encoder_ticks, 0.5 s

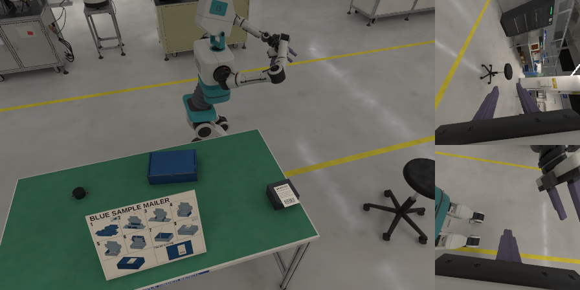R joints 113 38 -91 98 -59 78 -26, 444 -56 189, 2 42 -91, 100 -3 0, 0. L joints 113 36 -124 90 -13 6 30, 654 27 167, 57 -73 -38, 23 -30 93, 50. Torso joints 255. Base. Camera -393 -1594 1182, 19 67 -72, 96 -29 -1
3336,2480,1017,3164,1379,2938,1749,0,3338,2452,640,3077,1905,2122,2390,50,255,0,0,2048

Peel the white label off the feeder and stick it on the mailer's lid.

3336,2479,1017,3164,1379,2938,1749,1,3338,2453,640,3078,1905,2121,2390,50,255,161,-13,1946
